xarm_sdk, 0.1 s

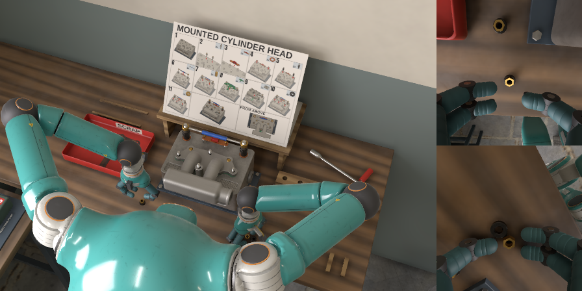R 301 -157 -1, 0 1 -100, -80 60 0, 26, tips 0 -22 129, 12 21 130, -12 20 130. L 331 193 47, 0 0 -100, -8 -100 0, 27, tips 0 23 129, 12 -22 131, -12 -22 131. Base. Camera -427 -299 1531, 55 17 -82, 27 -96 -2
right.set_servo_cartesian([301.0, -157.2, -1.0, 179.8, 0.4, -127.2])
right.set_gripper_position(173)
right.move_thumb(0.0, -21.9, 129.1)
right.move_index(11.5, 21.1, 130.2)
right.move_middle(-11.5, 20.4, 130.3)
left.set_servo_cartesian([330.9, 192.7, 46.9, -180.0, -0.1, -4.8])
left.set_gripper_position(185)
left.move_thumb(0.0, 22.9, 129.4)
left.move_index(11.5, -21.6, 131.0)
left.move_middle(-11.5, -21.8, 130.9)
base.move(0.0, 0.0, 0.0)

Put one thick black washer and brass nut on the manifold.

right.set_servo_cartesian([301.0, -157.2, 1.0, 179.8, 0.4, -127.2])
right.set_gripper_position(121)
right.move_thumb(0.0, -18.4, 129.1)
right.move_index(11.5, 16.6, 130.1)
right.move_middle(-11.5, 16.1, 130.3)
left.set_servo_cartesian([331.0, 192.6, 47.0, -180.0, -0.1, -4.8])
left.set_gripper_position(183)
left.move_thumb(0.0, 22.7, 129.3)
left.move_index(11.5, -21.5, 131.1)
left.move_middle(-11.5, -21.7, 131.0)
base.move(0.0, 0.1, 0.0)
